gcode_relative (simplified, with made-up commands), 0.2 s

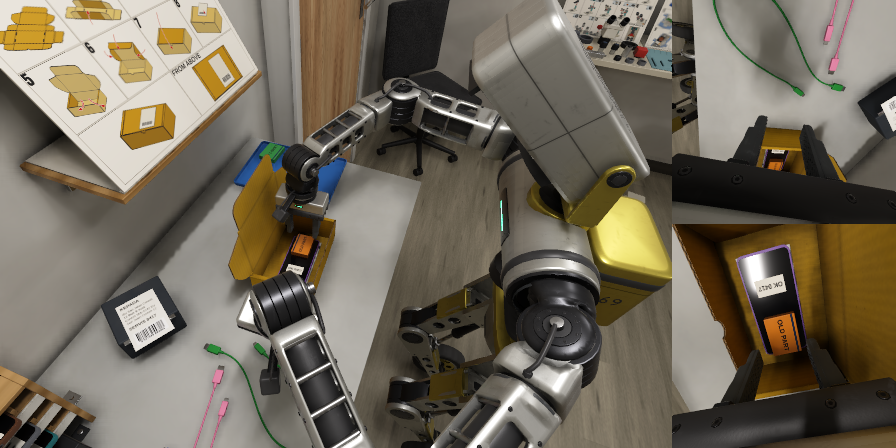R 497 -48 88, 1 0 -100, 100 1 1, 53. L 438 255 179, 17 -20 -96, 98 1 17, 41. Base. Camera 301 491 770, 14 -64 -75, -96 -26 5

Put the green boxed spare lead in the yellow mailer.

T1 G91 G1 X1.1 Y-13.0 Z18.0 A0.8 B-0.4 C-1.9 S53.0
